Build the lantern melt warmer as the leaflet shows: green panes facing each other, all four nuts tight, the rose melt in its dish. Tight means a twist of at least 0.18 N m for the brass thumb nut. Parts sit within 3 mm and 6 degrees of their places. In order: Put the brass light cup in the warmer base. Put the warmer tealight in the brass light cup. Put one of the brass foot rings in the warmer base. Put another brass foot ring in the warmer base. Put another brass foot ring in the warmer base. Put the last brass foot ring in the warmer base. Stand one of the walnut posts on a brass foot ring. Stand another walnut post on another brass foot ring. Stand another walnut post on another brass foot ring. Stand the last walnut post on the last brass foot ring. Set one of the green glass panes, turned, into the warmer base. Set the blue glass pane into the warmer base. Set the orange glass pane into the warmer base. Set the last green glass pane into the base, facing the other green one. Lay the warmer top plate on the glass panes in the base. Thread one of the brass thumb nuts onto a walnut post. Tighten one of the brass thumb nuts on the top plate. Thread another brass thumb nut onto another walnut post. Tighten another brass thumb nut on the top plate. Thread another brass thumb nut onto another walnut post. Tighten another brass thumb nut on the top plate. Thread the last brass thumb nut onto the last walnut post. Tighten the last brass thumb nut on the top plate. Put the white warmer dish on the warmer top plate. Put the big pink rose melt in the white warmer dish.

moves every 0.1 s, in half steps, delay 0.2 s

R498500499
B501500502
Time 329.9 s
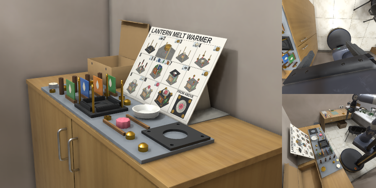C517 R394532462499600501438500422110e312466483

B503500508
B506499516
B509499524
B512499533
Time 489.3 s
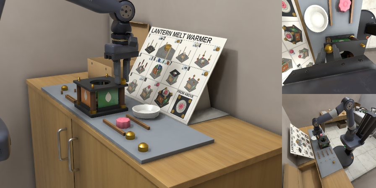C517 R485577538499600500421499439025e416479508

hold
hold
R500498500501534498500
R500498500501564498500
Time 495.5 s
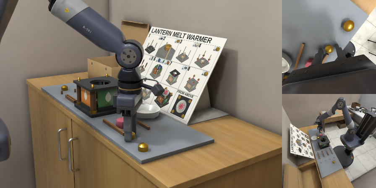C517 R494601480500600500479500402038e430486486

hold
hold
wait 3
R497478503500496500500
R492456510500486500500
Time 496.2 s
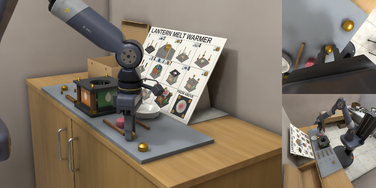C517 R494601480500600500479500402026e430486485

R479434528500456500500
R465424546500424500500
R459430556500406500500
R455442559499400502500
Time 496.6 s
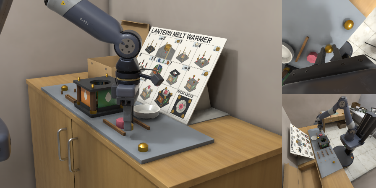C517 R491591484500600500502500400026e421479488

R458454558499398502500
R459460556499396502500
R461464555499396502500
R462466554499396502500
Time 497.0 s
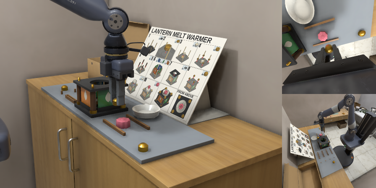C517 R482579497500600500570500429026e409473493

R462468554502396501500
R460470553502398501500
R460472553500398500500
R460474555499396502500
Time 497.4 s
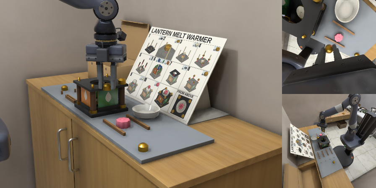C517 R474571509500600500600500499026e400470495

R461476555501396503500
R461476557502396501500
R456478562502396501500
R453478565500398500500
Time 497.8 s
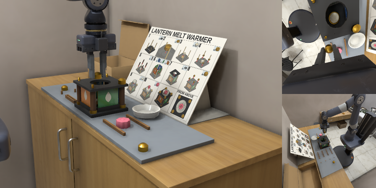C517 R466566521500600500572500569026e393469497

R449482570499400502500
R447484573501404503500
R455494566502424501500
R463506552502446501500
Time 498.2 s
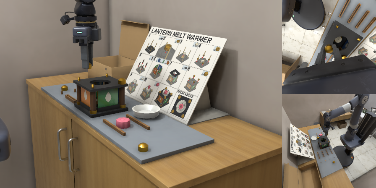C517 R455562536499600499504501600026e388468498

R476514531502470501500
R489514515
R498508506
hold
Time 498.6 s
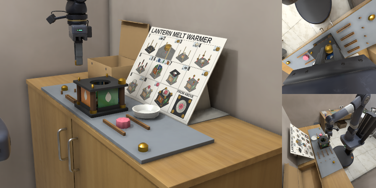C517 R449563546499600500470500595026e387468500

R501500498500500500500
hold
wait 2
R501518498
R499536497
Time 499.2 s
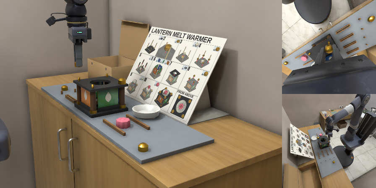C517 R448564546499600500469499595026e387468500

R499542497
R500536500
R500528500
R500520500
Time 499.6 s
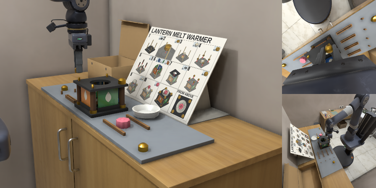C517 R448571546499600500469500595026e391469503

R499512497
R499508497
hold
hold
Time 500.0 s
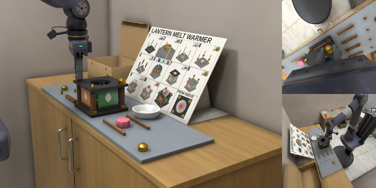C517 R448575546499600500469500595026e392469504

R500500500500524500500
R500500500500552500500
R500500500500580500500
R500500500500602500500
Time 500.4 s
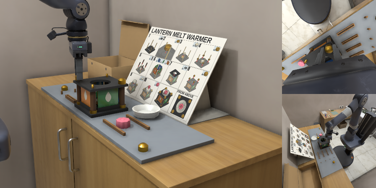C517 R448576546499600500481500598026e392469504

R500500500500614500500
R500500500500616500500
R500500500500616500500
R500500500500614500500
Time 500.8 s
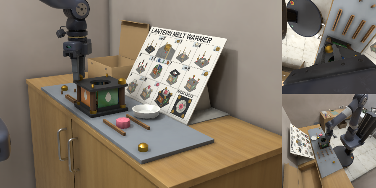C517 R448576546499600500555500584026e392469504

R500500500502614501500
R500500500502616501500
R500500500500616500500
R500500500500616500500
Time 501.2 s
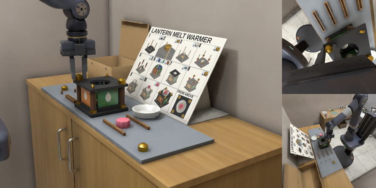C517 R448576546499600501599501514026e392469504

R500500500500616500500
R500500500500616500500
R500500500500616500500
R500500500502616501500
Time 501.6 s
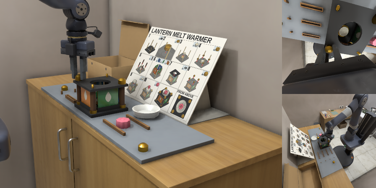C517 R448576546499600500575500433026e392469504

R500500500501616498500
R500500500500616500500
R500500500502616501500
R500500500502616501500
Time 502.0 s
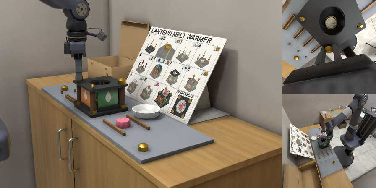C517 R448576546499600500508500400026e392469504

R500500500500614500500
R501500498500614500500
R500500500501616498500
R500500500500616500500
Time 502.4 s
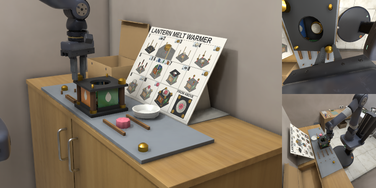C517 R448576546499600500422499437026e392469504

R500500500500616500500
R500500500500612500500
R500500500500592500500
R500500500501566498514
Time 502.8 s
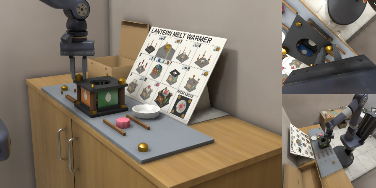C517 R448576546499600500402499518026e392469504

R500500500501534498508
R498500499500512500500
R499498497
R501498498500496500500
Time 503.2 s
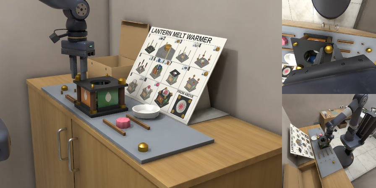C517 R448576547499600500417499555034e392469504

R501500498502476501500
R501500498500450500500
R499500497500420500500
R498500499500396500500
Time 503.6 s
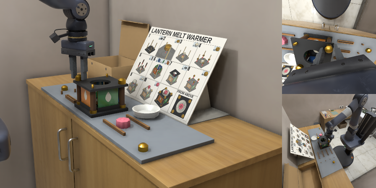C517 R448576546499600501411499546034e392469504

R501500498500388500500
R501500498500384500500
R501498498500386500500
R498498499500386500500
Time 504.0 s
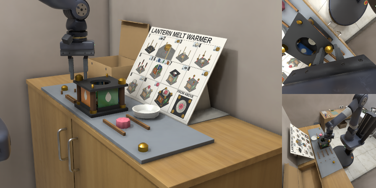C517 R448576546499600500404499471034e392469504

R498500499500386500500
R501500498500384500500
R501500498500384500500
R501498498500386500500
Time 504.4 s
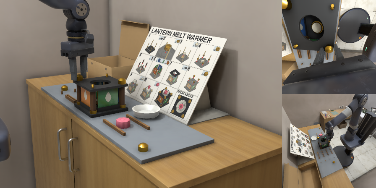C517 R448576546499600500460500408034e392469504

R498498499500384500500
R500500500500384500500
R501500498500384500500
R501500498500384500500
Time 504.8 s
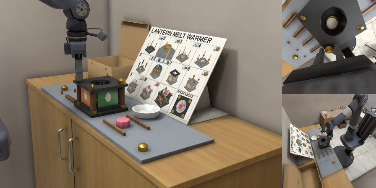C517 R448576546499600500544501410034e392469504

R499498497500384500500
R498500499500386500500
R500500500500386500500
R500500500500384500500
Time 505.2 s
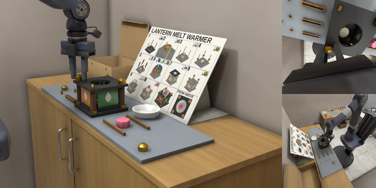C517 R448576546499600500597501474034e392469504

R499498497501386498500
R499498497501386498500
R501498498500386500500
R500500500500384500500
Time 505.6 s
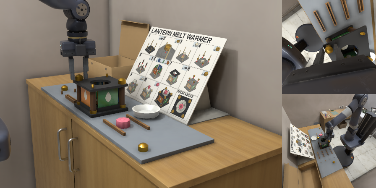C517 R448576546499600501588500548034e392469504

R501500498500384500500
R499500497500386500500
R501500498500410500500
R498500499501436498480
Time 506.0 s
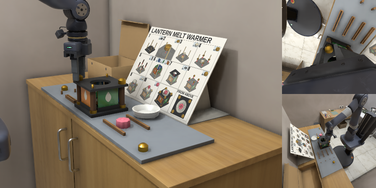C517 R448576546499600500510500600034e392469504

R500498500501464498500
hold
R500498500
R500498500500500500500
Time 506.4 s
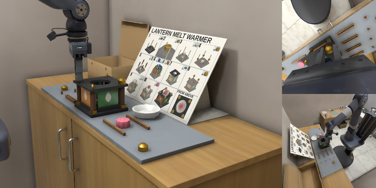C517 R448576546499600500469499595026e392469504

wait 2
R500498500500524500500
R500498500500552500500
R500498500500582500500
R500498500500604500500
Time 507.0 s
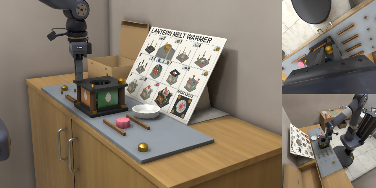C517 R448576546499600500481500598026e392469504

R500498500500614500500
R501498498502616501500
R501498498502616501500
R501498498500614500500
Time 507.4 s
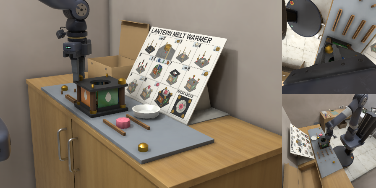C517 R448576546499600500554500584026e392469504

R501498498500614500500
R501498498500616500500
R501498498500616500500
R501498498500616500500
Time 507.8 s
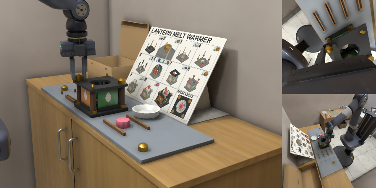C517 R448576546499600500599501513026e392469504

R501498498500616500500
R501498498500614500500
R498498499500616500500
R498498499500616500500
